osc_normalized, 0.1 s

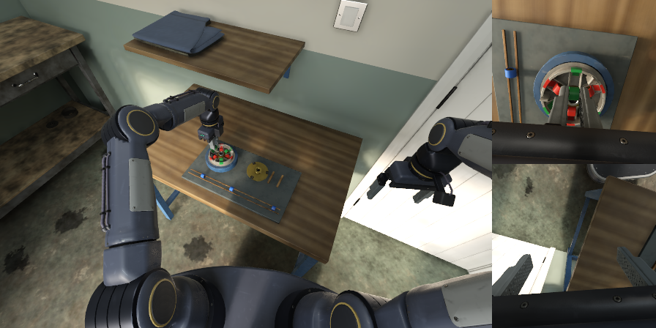R 367 -357 261, 0 0 -100, 0 100 0, 110. L 644 196 98, -1 0 -100, 94 -35 0, 13. Base. Camera 47 7 784, 60 6 -80, 10 -100 0

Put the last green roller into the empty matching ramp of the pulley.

[0.000, 0.000, 0.000, 0.000, 0.000, 0.000, -1.00, -0.003, 0.002, -0.008, 0.000, 0.000, 0.000, 0.85, 0.000, 0.000, 0.000]
